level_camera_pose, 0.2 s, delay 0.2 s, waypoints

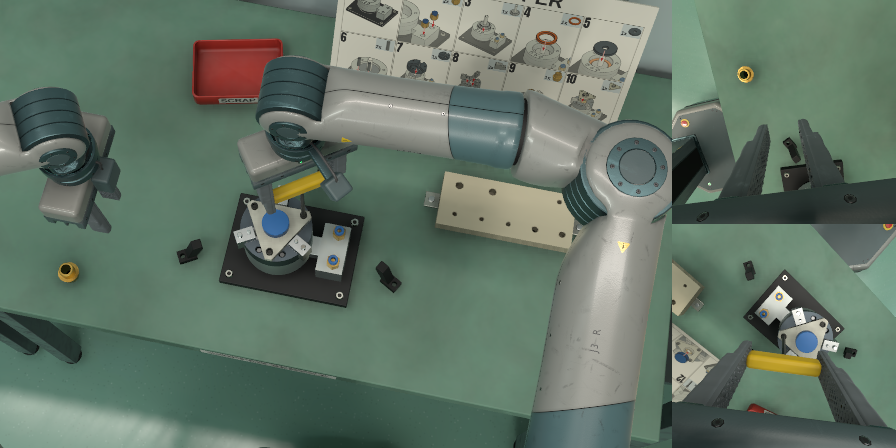R -34 1118 423, 0 100 -1, -92 0 -39, 79. L -294 1169 415, 0 100 0, 20 0 98, 36. Base. Camera 1328, 1 95 32, 100 -1 0
R492779356500600499408500461079 L426792354500600500520500598036 B500500500

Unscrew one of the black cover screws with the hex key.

R492778356500600500413500451069 L426792354500600500521500598036
